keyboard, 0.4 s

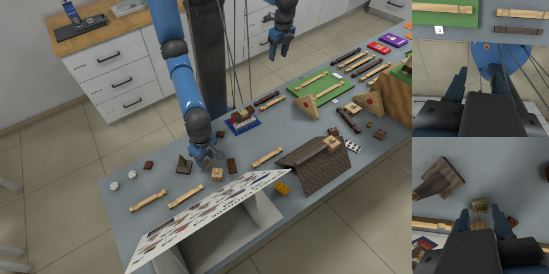R -76 703 416, 0 100 0, 61 0 79, 43. L 253 599 864, 0 100 0, -92 0 -39, 50. Base. Camera 750, -9 80 59, 99 11 0

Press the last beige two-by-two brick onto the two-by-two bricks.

R> a1 f18 e1
